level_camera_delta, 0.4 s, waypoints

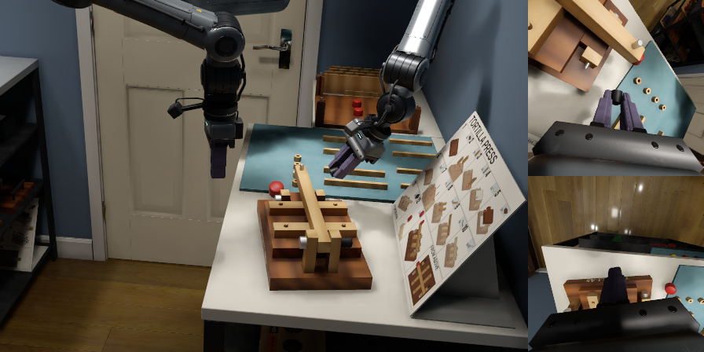R -62 599 1208, 0 100 0, -20 0 98, 0. L 212 664 1385, -51 84 16, -38 -39 84, 19. Base. Camera 759, 2 45 89, 100 -5 0

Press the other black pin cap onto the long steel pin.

R592558581500510500500 L520507456461520522481 B500500500
